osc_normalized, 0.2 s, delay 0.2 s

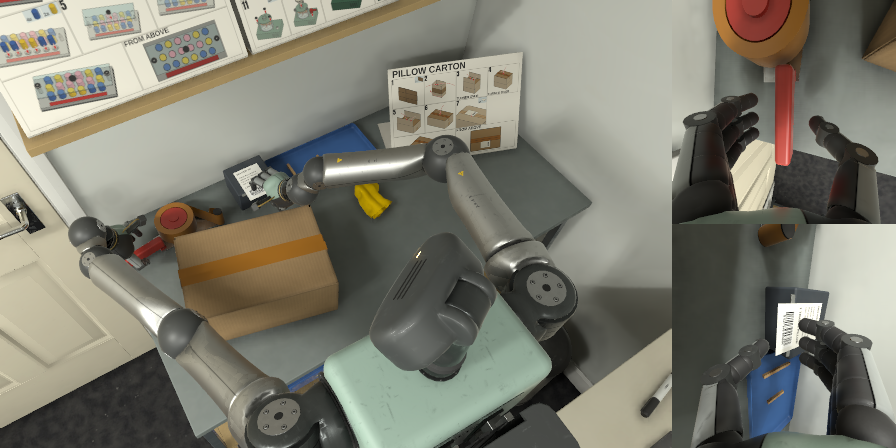R 759 0 107, 68 17 -71, 69 18 70, 34, tips 0 -27 145, 23 25 146, 0 25 146, -23 25 146. L 779 371 59, 27 -28 -92, -96 -14 -24, 59, tips 0 39 145, 23 -38 147, 0 -38 146, -23 -38 147. Camera -99 259 1258, 49 -27 -83, -48 -88 1

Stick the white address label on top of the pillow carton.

[0.048, 0.015, -0.050, 0.000, 0.000, 0.000, 0.44, 0.000, 0.000, 0.000, 0.000, 0.000, 0.000, 0.000, 0.000, 0.000, 0.000, 0.000, 0.000, 0.021, -0.003, 0.162, 0.148, -0.204, -0.063, 0.23, 0.000, -0.039, 0.000, 0.000, 0.041, 0.005, 0.000, 0.038, 0.000, 0.000, 0.044, 0.000]
